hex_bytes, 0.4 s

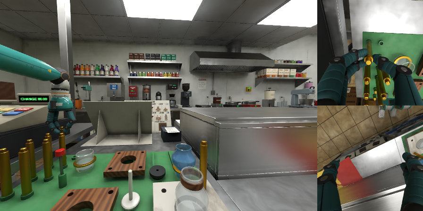R 391 -77 58, 0 100 0, -95 0 33, 126, tips 0 -75 146, 12 74 147, -12 74 147. L -426 140 461, 1 100 0, 100 -1 7, 6, tips 0 12 143, 12 -12 146, -12 -10 145. Base. Head 19 4. Camera 282, 0 7 100, 100 0 0

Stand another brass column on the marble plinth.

8008008008008008000008008008008008008008008008007E3A185D28017F87D5FFF800800800800800800800800800800800800800800
